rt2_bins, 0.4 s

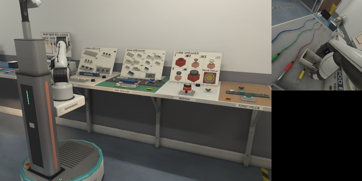R 546 582 30, 0 0 -100, -12 99 0, 78, tips 21 17 176, 30 116 178, 6 116 178, -18 117 173, -39 120 155. Base. Camera -1076 -1235 493, 85 45 -29, 47 -88 0

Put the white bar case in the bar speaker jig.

0 128 128 128 128 128 128 161 128 140 128 128 115 128 128 116 128 128 116 128 128 118 127 128 128 128
